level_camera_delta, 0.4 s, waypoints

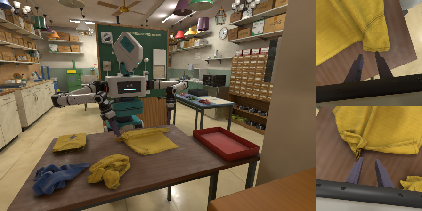R -266 418 945, 27 95 16, 60 -4 -80, 37. L 83 428 1174, -5 100 -3, -4 3 100, 36. Base. Camera 1306, 0 24 97, 100 0 0

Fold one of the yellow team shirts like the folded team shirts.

R563493470494490508497 L509506446499456504500
